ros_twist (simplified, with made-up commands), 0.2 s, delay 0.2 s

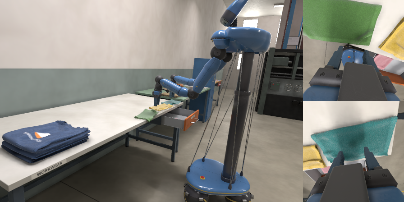R 635 -318 885, 0 0 -100, -5 -100 0, 60. L 552 243 896, 4 -1 -100, 16 -99 1, 60. Base. Camera -183 1731 1266, 46 -86 -20, -87 -48 7

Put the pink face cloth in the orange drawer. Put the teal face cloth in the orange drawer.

right_twist: {linear: {x: 0.000, y: 0.000, z: 0.000}, angular: {x: 0.00, y: 0.00, z: 0.00}}
right_gripper: {position: 0.060}
left_twist: {linear: {x: 0.080, y: 0.126, z: -0.022}, angular: {x: -0.03, y: 0.04, z: 0.07}}
left_gripper: {position: 0.060}
cmd_vel: {linear: {x: 0.000, y: 0.000}, angular: {z: 0.00}}
